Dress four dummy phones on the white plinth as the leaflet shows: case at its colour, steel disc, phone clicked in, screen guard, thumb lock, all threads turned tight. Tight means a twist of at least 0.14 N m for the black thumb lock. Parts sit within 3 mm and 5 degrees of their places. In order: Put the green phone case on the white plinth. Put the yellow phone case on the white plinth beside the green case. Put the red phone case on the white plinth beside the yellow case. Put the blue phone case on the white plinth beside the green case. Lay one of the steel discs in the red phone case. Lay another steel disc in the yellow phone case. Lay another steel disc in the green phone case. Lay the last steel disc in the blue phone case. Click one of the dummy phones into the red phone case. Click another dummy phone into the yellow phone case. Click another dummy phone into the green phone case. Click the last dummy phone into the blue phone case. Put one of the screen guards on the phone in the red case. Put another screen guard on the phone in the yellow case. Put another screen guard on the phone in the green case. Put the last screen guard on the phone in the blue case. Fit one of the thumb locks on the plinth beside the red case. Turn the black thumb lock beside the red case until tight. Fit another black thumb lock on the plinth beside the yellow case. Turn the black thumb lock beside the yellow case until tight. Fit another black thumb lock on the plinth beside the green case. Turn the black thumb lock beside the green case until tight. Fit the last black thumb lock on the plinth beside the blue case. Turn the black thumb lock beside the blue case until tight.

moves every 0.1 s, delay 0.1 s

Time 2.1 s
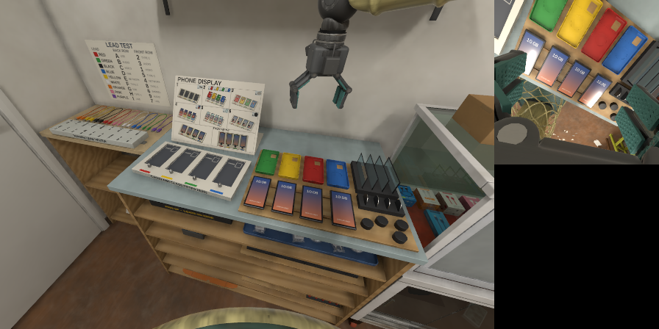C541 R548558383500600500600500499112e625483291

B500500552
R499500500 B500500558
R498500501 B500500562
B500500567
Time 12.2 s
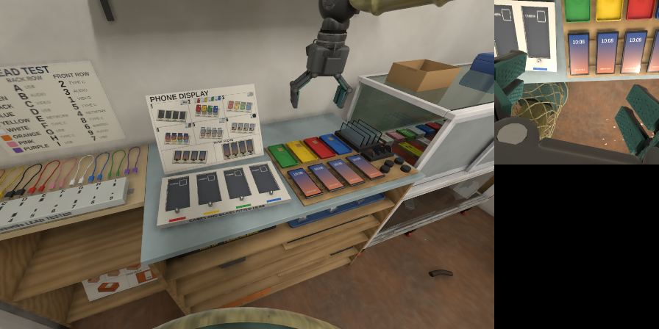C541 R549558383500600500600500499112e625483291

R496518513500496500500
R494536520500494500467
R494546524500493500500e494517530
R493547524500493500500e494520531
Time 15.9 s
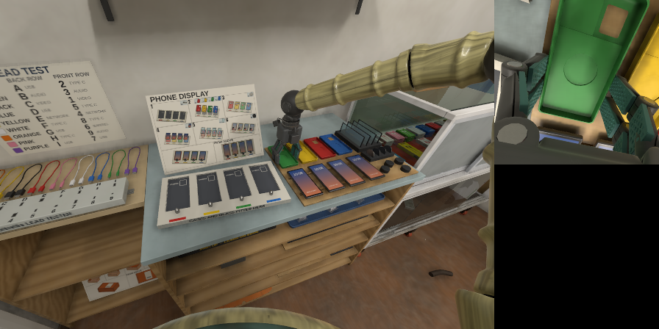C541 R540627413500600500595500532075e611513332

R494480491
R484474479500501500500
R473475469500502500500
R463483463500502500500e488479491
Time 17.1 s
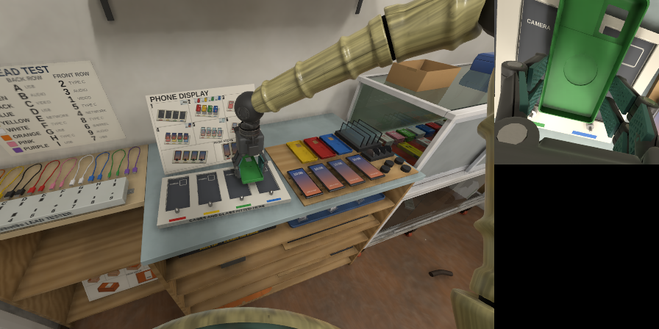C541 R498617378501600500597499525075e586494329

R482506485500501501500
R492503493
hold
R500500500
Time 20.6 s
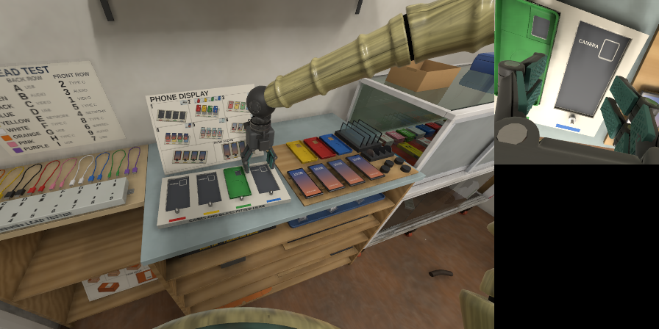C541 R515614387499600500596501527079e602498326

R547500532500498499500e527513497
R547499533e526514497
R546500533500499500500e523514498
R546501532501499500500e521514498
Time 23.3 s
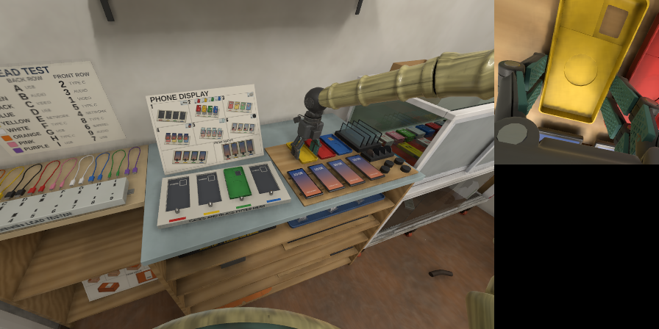C541 R562628420500600500595500532079e622519328

hold
hold
hold
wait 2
R496490498
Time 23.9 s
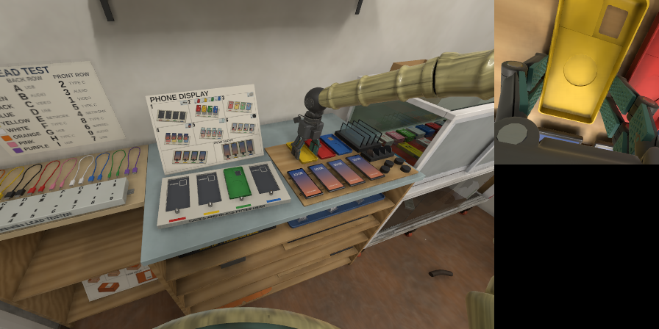C541 R562628420499600500595500532075e622519328

R491480495
R478473487e494485494
R465473480e490482494
R456483475500501499500e484481498
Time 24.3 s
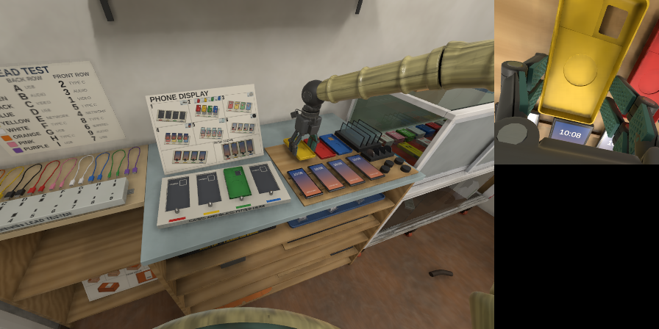C541 R553618415500600501595500531075e620512326

R452492473e480483502
R451499472499501500500e478486504
R451499473499501501500e476487504
R451499472500502501500e475487504
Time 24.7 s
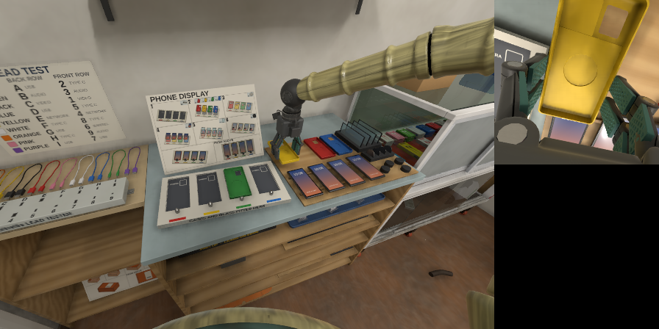C541 R533616404500600500595500530075e610505327

R451499472e473487505
R451500472e471488505
R451500472499501500500e469489505
R450499472e468490505
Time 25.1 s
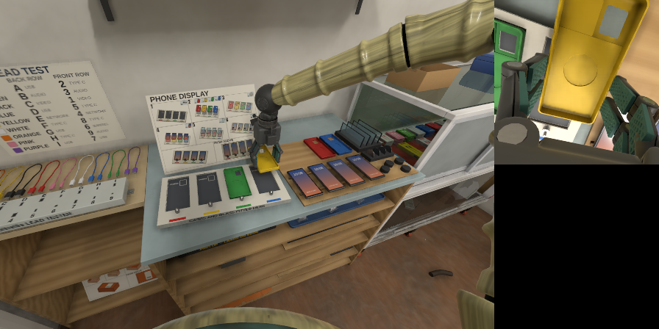C541 R512616391500600500596499528075e597499329

R451499472500501501500e467490505
R451500473500501501500e465490504
R451500472500502501500e463491503
R451500472e462492503
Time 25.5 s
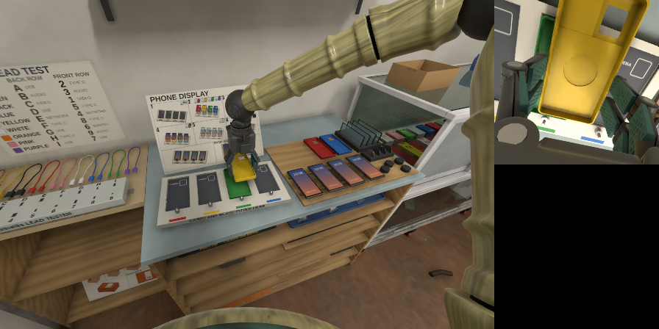C541 R491616379500600500597500526075e581495331

R452500473500501500500e462493502
R456503475e463496502
R460507477e466498503
R471509484500501501500
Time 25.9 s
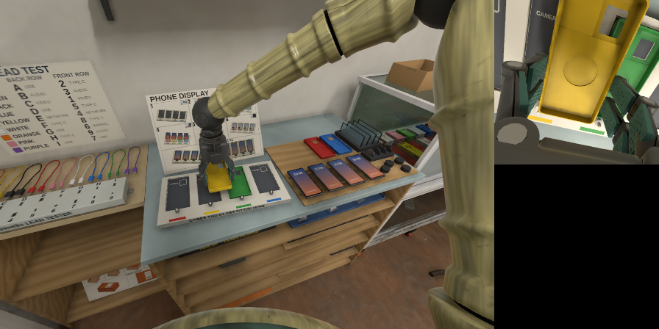C541 R472617368501600500597499525075e565493332

R482508490
R492505495
hold
hold
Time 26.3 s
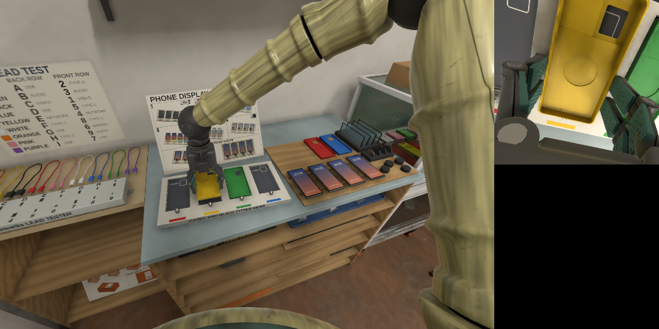C541 R466620366500600500597500524075e560493332

hold
hold
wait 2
R501505499
R501509497499500500500
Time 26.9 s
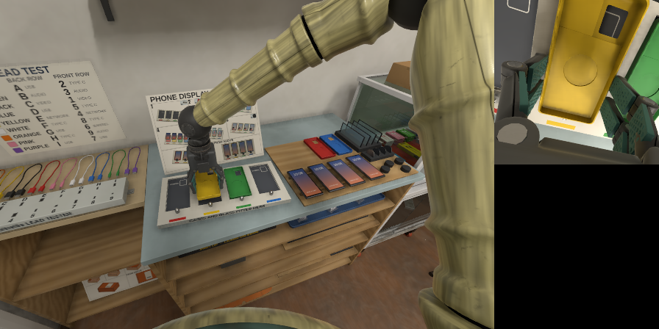C541 R467621366500600500597500524075e560493332

R500509498
R500507499
R500506500
R500505500
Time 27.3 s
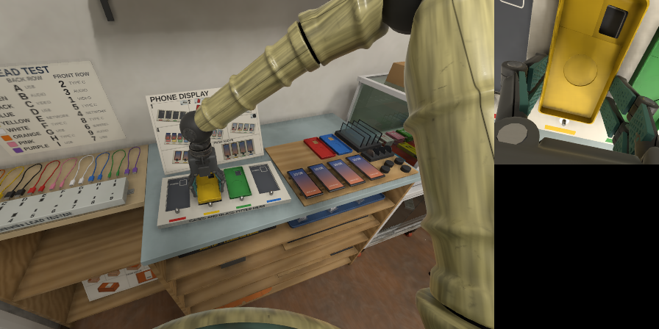C541 R467624365500600499597500524075e559495334

R500505500
R500504500
hold
hold
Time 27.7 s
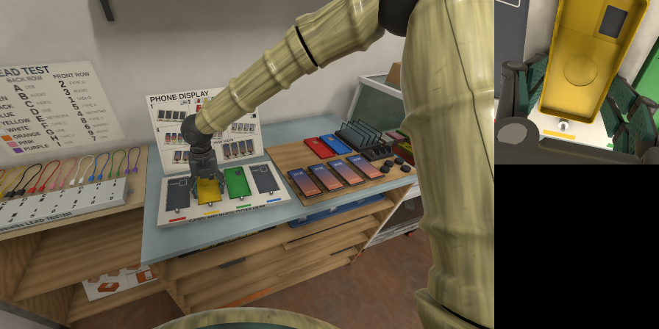C541 R467626365500600499597500524075e558495334

R500500500500500500510
R500500500500500500508
hold
hold
hold
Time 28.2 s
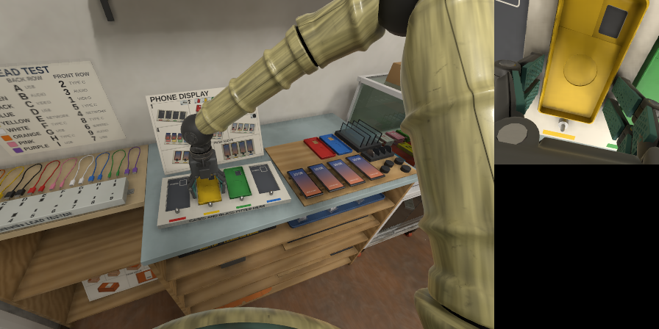C541 R467626365500600499597500524083e558495334

hold
R503491501e509499498
R508481504e517495495
R521474511e529493492
R534474518500499500500e538494491
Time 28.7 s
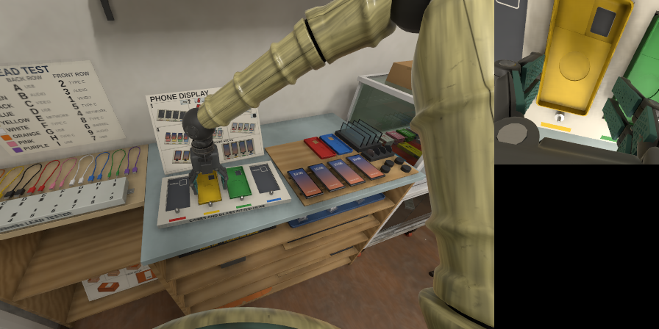C541 R471619367500600500597500524084e565493332

R544482523e543499493
R548492525500499500500e543504496
R550499526e541507497
R549500527500499500460e538508496
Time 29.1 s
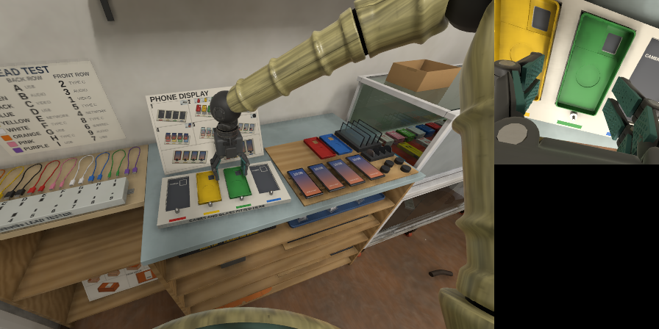C541 R491614378499600500597501525084e584495330

R550500527500499499460e537509495
R550500526500499499460e535510495
R549500526e534510494
R549500526500499499500e532511494
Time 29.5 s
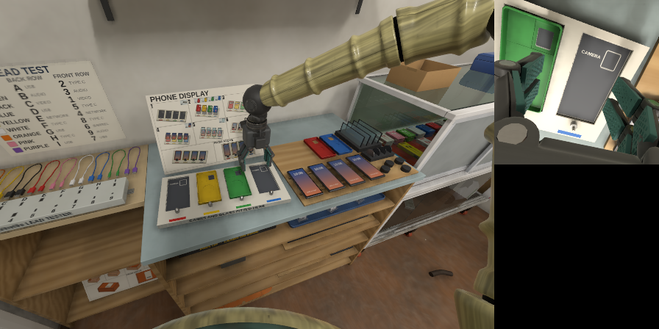C541 R513614390499600499596501527078e600499328

R549500526500499499460e530511494
R549500527501499499480e529511494
R549500526e527512494
R549500526500499500500
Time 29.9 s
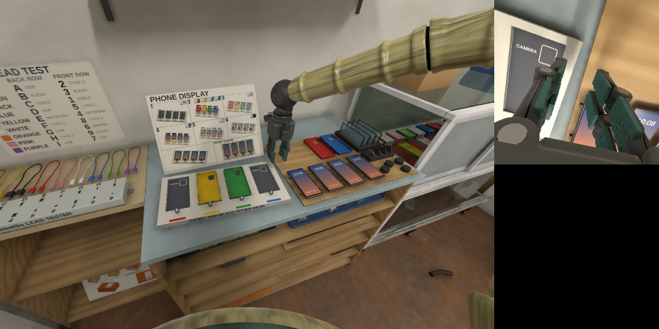C541 R534614401500600500596500528036e613505325

R549500526
R549499526500499499500e522513495
R549500526501499499500e521514496
R549500526501499499500e518513496
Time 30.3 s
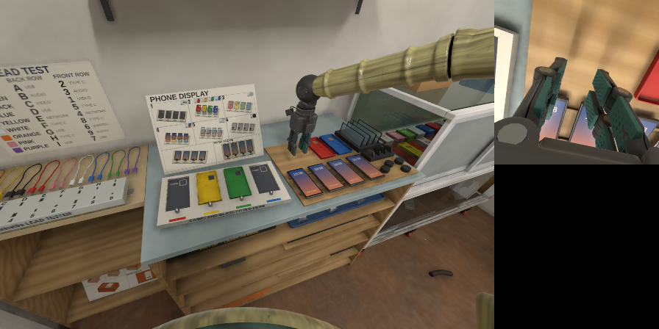C541 R556614413499600500595501530036e623511323

R549500526500499499500e516514497
R548502525500499499500
R543510523
R536517519501499500500
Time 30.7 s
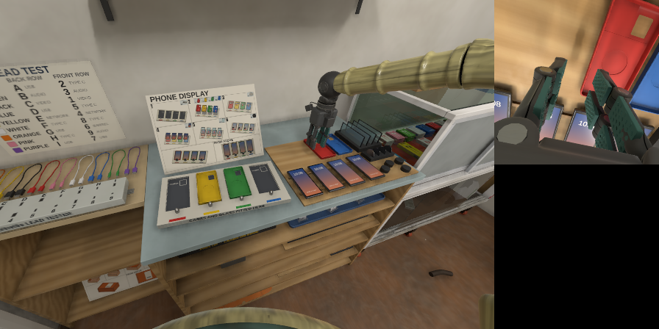C541 R576616423500600499595500531036e629517323

R524518514
R514515508e504512504
R505507503
hold
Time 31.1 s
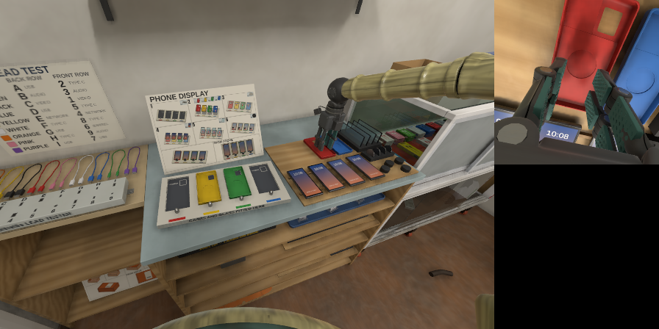C541 R584622427499600500595501532036e631522324

hold
hold
hold
hold
hold
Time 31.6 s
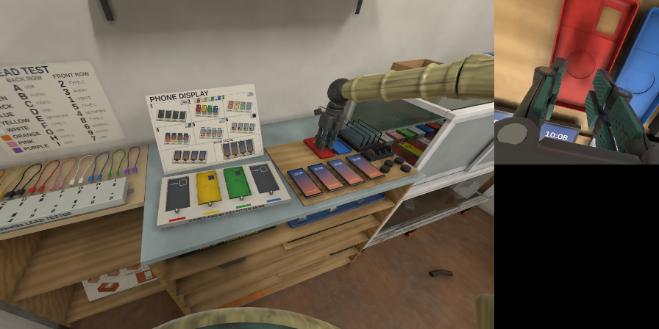C541 R584622427500600500595500532036e631522324

hold
hold
R499499500
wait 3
R497503507
R495507513
R496509511499500499500
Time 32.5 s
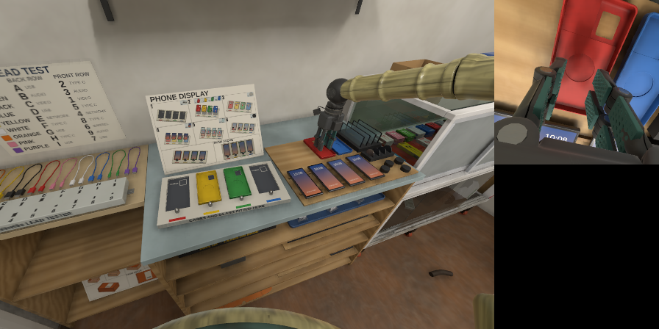C541 R583624430500600500595500532036e628523327

R498508503
R500504499
hold
R497499499
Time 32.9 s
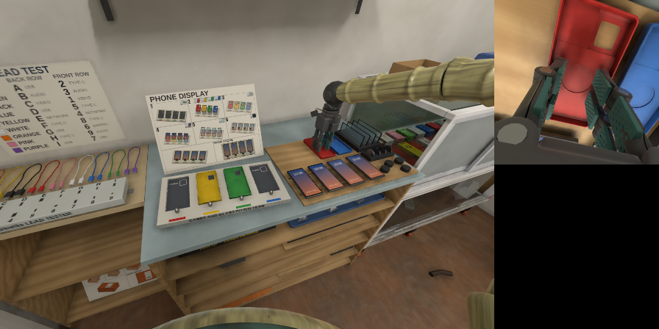C541 R583626431500600499595500532036e627524328

R494499498
R493499498
R494500498
hold
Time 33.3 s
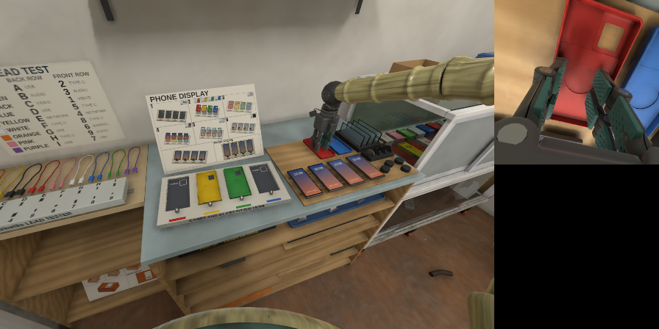C541 R580626430500600499595500532036e626523328

R499499500
R500495500
R500491499e504499497
R503491493
